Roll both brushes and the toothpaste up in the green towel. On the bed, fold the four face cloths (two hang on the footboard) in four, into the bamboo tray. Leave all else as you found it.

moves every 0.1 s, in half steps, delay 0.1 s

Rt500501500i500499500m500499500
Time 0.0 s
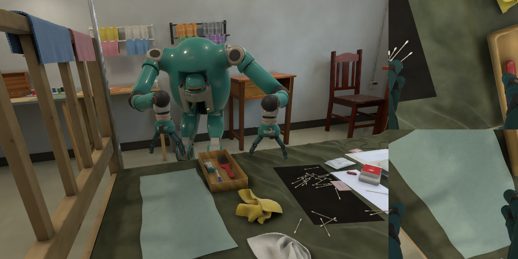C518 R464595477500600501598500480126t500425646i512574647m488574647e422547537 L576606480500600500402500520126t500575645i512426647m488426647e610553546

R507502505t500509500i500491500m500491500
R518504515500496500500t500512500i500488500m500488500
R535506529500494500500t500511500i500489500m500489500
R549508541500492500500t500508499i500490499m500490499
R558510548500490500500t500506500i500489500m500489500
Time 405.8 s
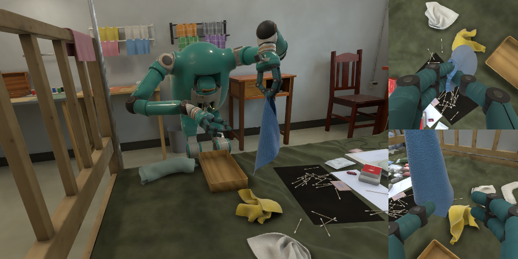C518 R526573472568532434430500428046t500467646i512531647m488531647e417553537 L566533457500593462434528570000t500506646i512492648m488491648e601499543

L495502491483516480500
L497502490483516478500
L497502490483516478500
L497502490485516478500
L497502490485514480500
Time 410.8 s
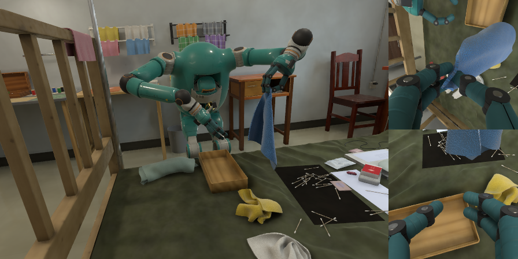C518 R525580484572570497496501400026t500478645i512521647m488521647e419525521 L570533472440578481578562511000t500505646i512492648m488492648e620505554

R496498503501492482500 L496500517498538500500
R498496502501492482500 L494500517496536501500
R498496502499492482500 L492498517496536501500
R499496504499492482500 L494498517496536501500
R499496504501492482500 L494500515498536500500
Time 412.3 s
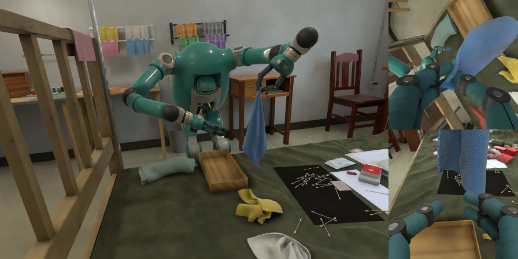C518 R525576486591541511512501401026t500478645i512521647m488521647e417541529 L567532482439577520564563455000t500506646i512492648m488493647e604502544

hold
hold
hold
hold
hold
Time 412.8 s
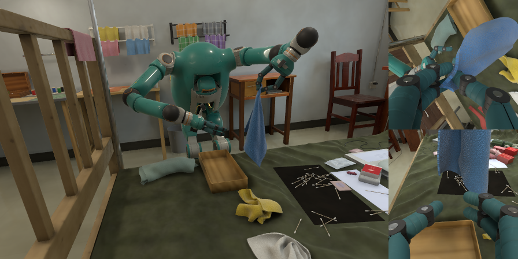C518 R525576486591541511512501401026t500478645i512521647m488521647e417541529 L567532482439577520564563455000t500506646i512492648m488493647e604502544

hold
hold
hold
hold
hold
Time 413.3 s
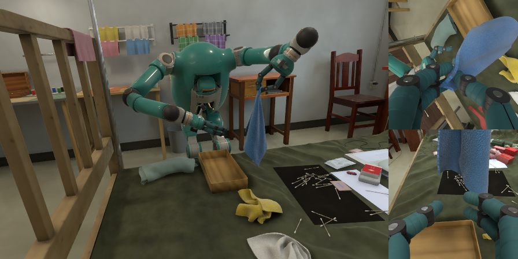C518 R525576486591541511512501401026t500478645i512521647m488521647e417541529 L567532482439577520564563455000t500506646i512492648m488493647e604502544

hold
hold
hold
hold
hold
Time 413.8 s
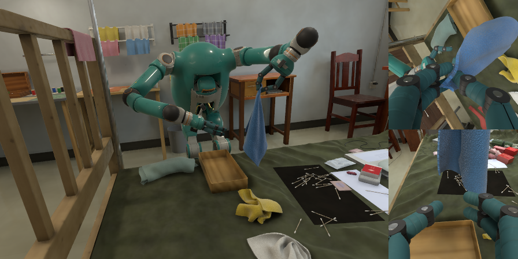C518 R525576486591541511512501401026t500478645i512521647m488521647e417541529 L567532482439577520564563455000t500506646i512492648m488493647e604502544

hold
hold
hold
hold
hold
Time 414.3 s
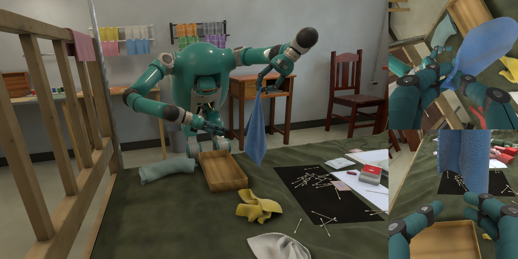C518 R525576486591541511512501401026t500478645i512521647m488521647e417541529 L567532482439577520564563455000t500506646i512492648m488493647e604502544

hold
hold
hold
hold
hold
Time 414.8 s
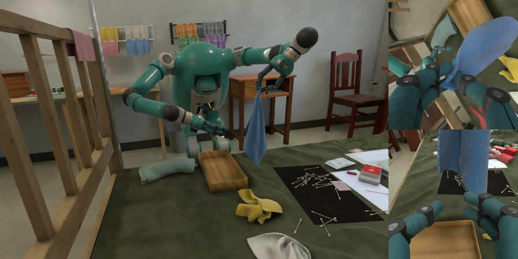C518 R525576486591541511512501401026t500478645i512521647m488521647e417541529 L567532482439577520564563455000t500506646i512492648m488493647e604502544

hold
hold
hold
hold
hold
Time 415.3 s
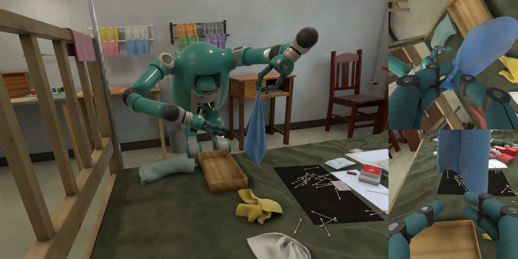C518 R525576486591541511512501401026t500478645i512521647m488521647e417541529 L567532482439577520564563455000t500506646i512492648m488493647e604502544

hold
hold
R507500507499500496500t500498500i500502500m500502500
R516500516499502492500e501506504
R528498524501502490500e503514508
R537498529500502488500e510524511
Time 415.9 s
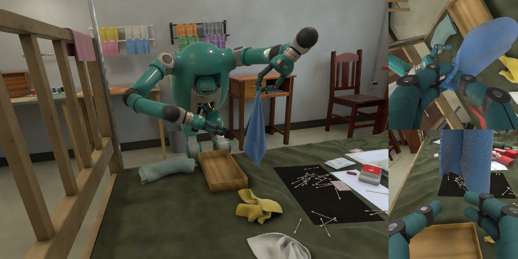C518 R527576487592538511511500401028t500477645i512522647m488522647e417542529 L567532482439577520564563455000t500506646i512492648m488493647e604501544

R543500530502502486500e514534514
R542500526502502484500e518536514
R542500522502502484500e522536513
R543502520500502484500e526536512
R545502516500502488500e529530508
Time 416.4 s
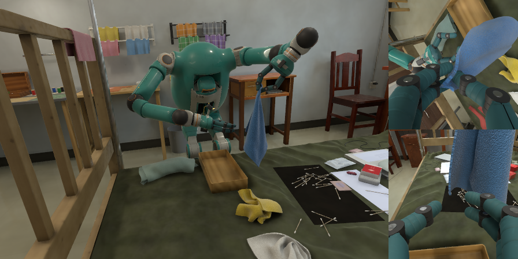C518 R539576495597524509509500400030t500476645i512523647m488523647e423552533 L567532482439577520564563455000t500506646i512492648m488493647e604501544

R544504512501502494500
R546504507
R548508507500500498500
R547510503
R540510500
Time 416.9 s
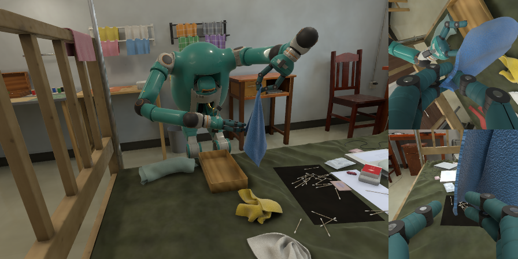C518 R551577498598519508509500400030t500476645i512523647m488523647e433557532 L567532482439577520564563455000t500506646i512492648m488493647e604501544

R530508500
R520506499
R510502501
R504500499
hold
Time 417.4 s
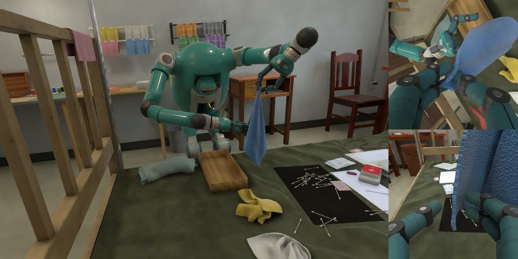C518 R557579498598519508509499400030t500476645i512523647m488523647e437558532 L567532482439577520564563455000t500506646i512492648m488493647e604502544

hold
hold
hold
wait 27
Rt500505500i500495500m500495500
hold
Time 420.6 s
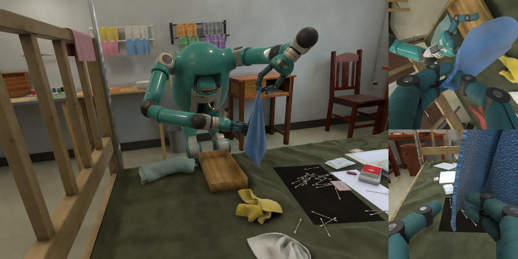C518 R557579498598519508509499400028t500477645i512522647m488522647e437558532 L567532482439577520564563455000t500506646i512492648m488493647e604502544

Rt500505500i500495500m500495500
Rt500505500i500495500m500495500
Rt500505500i500495500m500495500
Rt500505500i500495500m500495500
Rt500505500i500495500m500495500
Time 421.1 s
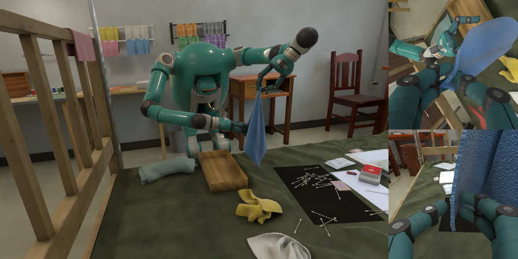C518 R557579498598519508509499400012t500485645i512515647m488514647e437558532 L567532482439577520564563455000t500506646i512492648m488493647e604502544

Rt500505500i500495500m500495500
Rt500505500i500495500m500495500
Rt500505500i500494500m500494500
Rt500505500i500494500m500494500
Rt500505500i500494500m500494500
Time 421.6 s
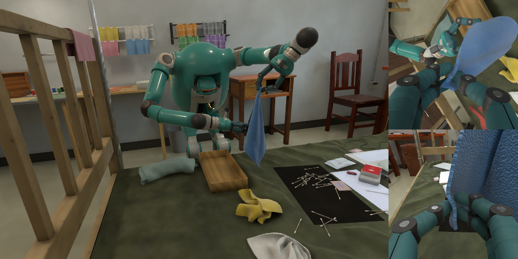C518 R557579498598519508509499400001t500491646i512509647m488509647e437558532 L567532482439577520564563455000t500506646i512492648m488493647e604502544

Rt500504499i500493499m500493499
Rt500503499m500494499
Rt500508497i500493497m500493497
Rt500512495i500491496m500491496
Rt500514494i500489495m500490495
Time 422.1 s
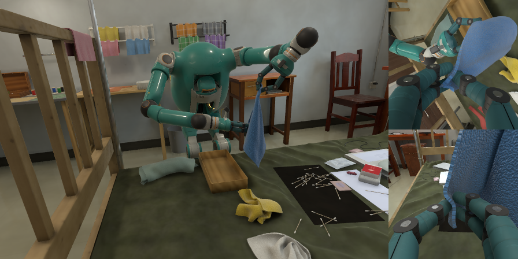C518 R557579498598519508509499400000t500490647i512507648m488506648e437558532 L567532482439577520564563455000t500506646i512492648m488493647e604502544

hold
hold
hold
hold
hold
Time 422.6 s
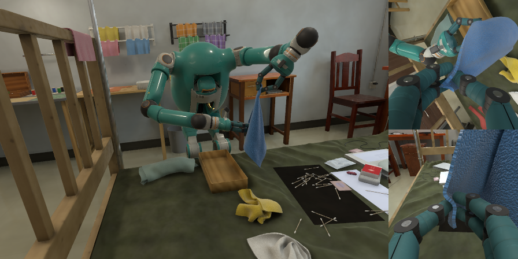C518 R557579498598519508509499400000t500490647i512507648m488506648e437558532 L567532482439577520564563455000t500506646i512492648m488493647e604502544

hold
hold
Re507518517
Re517538532
Re522544539
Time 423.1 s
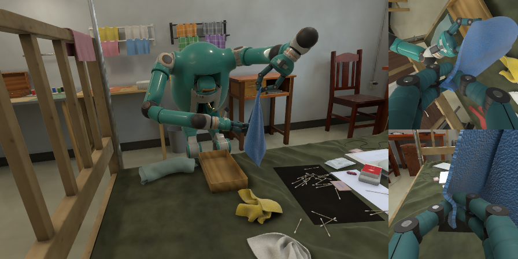C518 R557579498598519508509499400000t500491647i512507648m488506648e438559533 L567532482439577520564563455000t500506646i512492648m488493647e604501544

R500502500e526544541
R498502500e533542544
Re539540543
R500502498e545536544
R500502500500502502500e551534543
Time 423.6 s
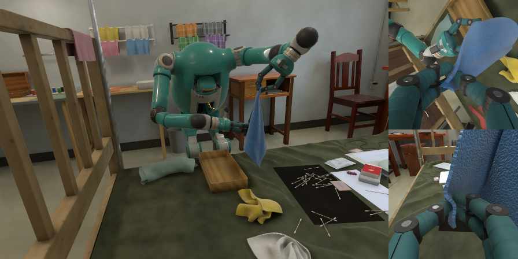C518 R557579498598519509509499400000t500490647i512507648m488506648e446570544 L567532482439577520564563455000t500506646i512492648m488493647e604501544

Re555530545
R500502500e559524542
Re564518539
R500502500502500500500e558512534
Re533504519
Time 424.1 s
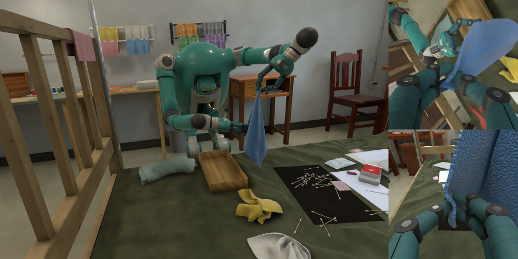C518 R557579498598519508508499400000t500490647i512507648m488506648e461578556 L567532482439577520564563455000t500506646i512492648m488493647e604502544

hold
hold
hold
hold
hold
hold
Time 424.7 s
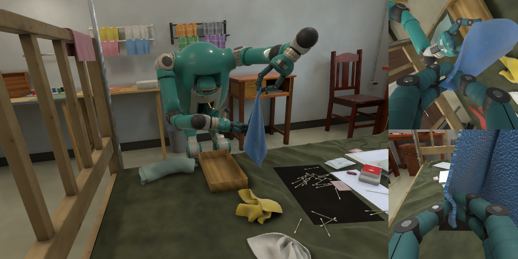C518 R557579498598519508508500400000t500490647i512507648m488506648e465578558 L567532482439577520564563455000t500506646i512492648m488493647e604501544

hold
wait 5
R487500496497500505500 L494500499502494500500
R474500490495502507500 L483502496504486499500
R457500482492502511500 L475506494508476499500
R444496476488502514500 L468508490512468498500
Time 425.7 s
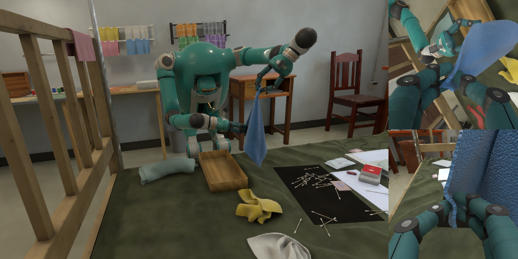C518 R555579497597522507508498400000t500490647i512507648m488506648e463578557 L565532482438576518566563459000t500506646i512492648m488493647e605502545

R437494473486504514500 L464510489512466498500e515510508
R437494471486504514500 L462508489512466498500e516506510
R437494471488504516500 L462508489512466500500
R435494471488502516500 L462510489512466500500
R437492471486502516500 L462508489512466498500
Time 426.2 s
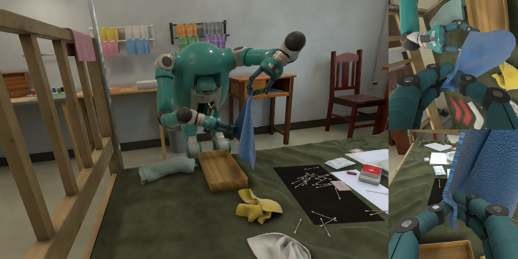C518 R537578488593537500506486401000t500491647i512507648m488506648e450576552 L554535478435576505576565492000t500506646i512493648m488493647e609506547

R437492469486504516500 L462508489510466499500
R435490467486504516500 L462508489510464499500
R433490467488504516500 L462510489512464498500
R434486465488504516500 L462508489512466498500
R432482465486502516500 L460508490512466498500
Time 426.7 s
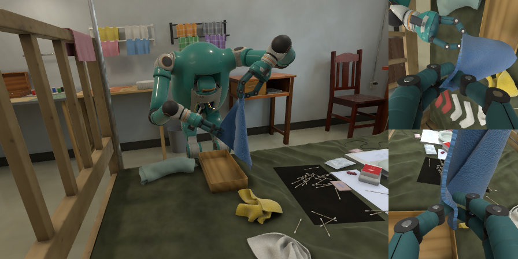C518 R521576480587549493506475403000t500491647i512507648m488506648e441573549 L545537476437577494575563520000t500506646i512493648m488492648e609507547

R432480465486502516500 L460508490512464498500
R434480465486504516500e471478484 L462508489512466498500e489490494
R436480465488504516500 L462508489512466500500
R440480466488504516500 L462508489512466500500
R443482468488502514500 L462510491510464503500
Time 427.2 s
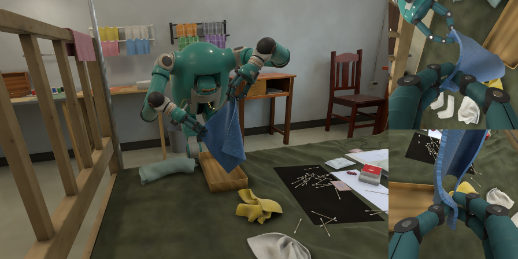C518 R503571471579560483507464407000t500491647i512507648m488506648e432567544 L535540472442580483565558550000t500506646i512494648m488492648e606506545

R445480470488502514500 L464506491507464505500
R449478469488504514500 L466508491505464507500
R451478471488504514500 L466506491503464508500
R452478473488504514500 L467508493503466510500
R454478472488502514500 L467508493503466510500e491494495
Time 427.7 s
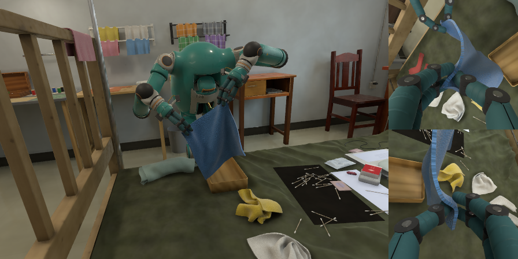C518 R487565461569567473510454412000t500491647i512507648m488506648e423559539 L524542469447579468539556573000t500506646i512494647m488492648e603507544

R455478472490502514500 L466508491503464510500
R455478472490504514500 L466506491503464510500
R455478472488504514500 L467508493505464509500
R458478474488502514500 L467508493505464507500
R458478476488504514500 L466508491505464507500
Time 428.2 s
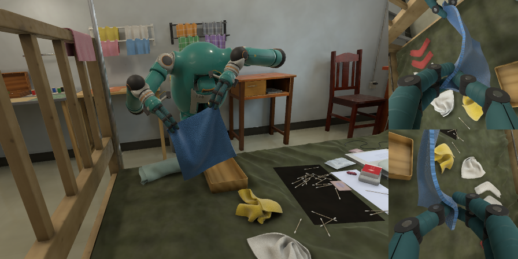C518 R475560454560572465514447416000t500491647i512507648m488506648e419553537 L516544467452576456511555583000t500506646i512494647m488492648e600506542

R458480478488504514500 L466506491503464510500
R460482478488504514500 L467508493503464510500
R460482476488502514500 L467508493505464507500e458496488
R462482477490502514500 L466508491505464507500e454496489
R462482477490504514500 L466508491503464510500e452500489
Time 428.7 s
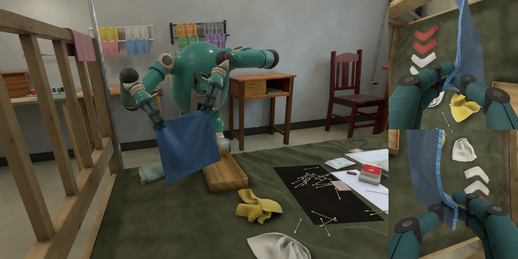C518 R463554446549574454520440423000t500491647i512507648m488506648e414546535 L506546464465575444476551583000t500506646i512494647m488492648e587505538

R465484479488504514500 L466508491503464510500
R465484479488502514500 L466508491505466507500
R467486481490502514500 L467508493505468507500
R471488484492504511500 L473506494503470508500
R480490489493502507500 L479504495501478506500
